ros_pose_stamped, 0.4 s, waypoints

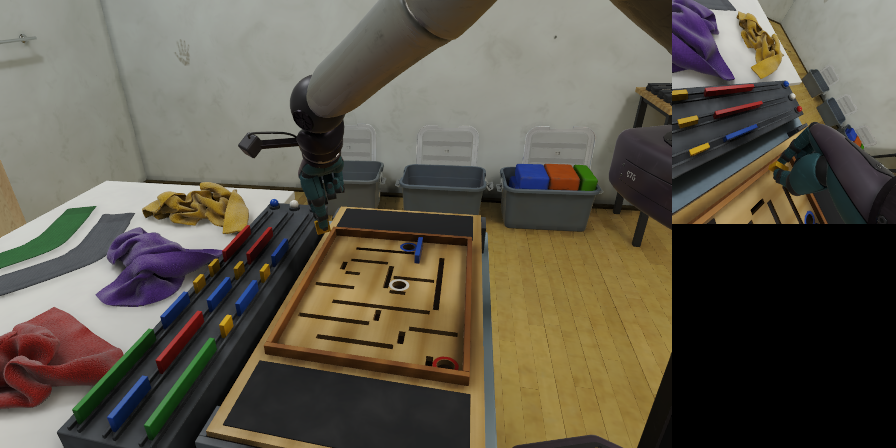R 528 -255 130, -12 9 -99, 12 -99 -11, 0, tips 15 37 125, 16 56 126, 7 44 68, -10 41 60, -22 41 55. Base. Camera 561 451 481, -7 -89 -45, -99 11 -6
pose: {position: {x: 0.5281, y: -0.2547, z: 0.1300}, orientation: {x: -0.995, y: -0.065, z: 0.056, w: 0.051}}
gripper: {position: 0.0000}
thumb: {thumb_x: 0.0145, thumb_y: 0.0371, thumb_z: 0.1247}
index: {index_x: 0.0161, index_y: 0.0557, index_z: 0.1262}
middle: {middle_x: 0.0067, middle_y: 0.0435, middle_z: 0.0679}
ring: {ring_x: -0.0102, ring_y: 0.0409, ring_z: 0.0602}
little: {little_x: -0.0217, little_y: 0.0409, little_z: 0.0546}
base: {forward: 0.0000, left: 0.0000, turn_left: 0.000}

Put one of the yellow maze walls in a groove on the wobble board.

pose: {position: {x: 0.4900, y: -0.1927, z: 0.1195}, orientation: {x: -0.978, y: 0.178, z: 0.085, w: 0.065}}
thumb: {thumb_x: 0.0166, thumb_y: 0.0431, thumb_z: 0.1227}
index: {index_x: 0.0171, index_y: 0.0488, index_z: 0.1242}
middle: {middle_x: 0.0067, middle_y: 0.0435, middle_z: 0.0674}
ring: {ring_x: -0.0102, ring_y: 0.0419, ring_z: 0.0592}
little: {little_x: -0.0212, little_y: 0.0400, little_z: 0.0553}
base: {forward: -0.0001, left: -0.0001, turn_left: 0.000}
